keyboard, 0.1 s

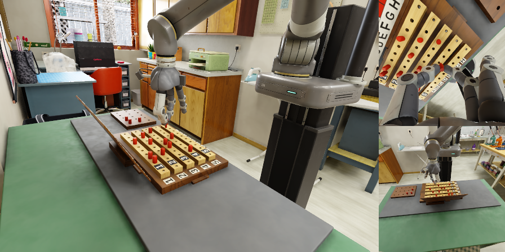R -66 245 677, 1 100 7, 31 -7 95, 6, tips 0 -16 174, 30 102 174, 0 13 177, -30 100 174. Camera 362, 2 37 93, 100 -6 0

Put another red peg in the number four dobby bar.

> d2 f5 s1 x6
